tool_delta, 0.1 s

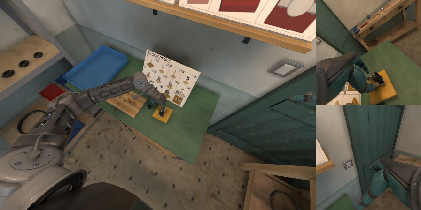R 415 233 134, 0 82 57, 100 0 -1, 96, tips 15 -12 123, 21 106 124, 4 106 125, -13 107 122. L 7 612 290, 2 100 1, -92 2 38, 21, tips 14 -21 124, 15 -73 126, 6 -43 74, -10 -40 66. Base. Head 31 64. Camera 776, 0 90 44, 100 0 0

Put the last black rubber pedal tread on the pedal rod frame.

R500499500 L489556494499500477499t500500500i500500500m500500500r500500499 B500500500
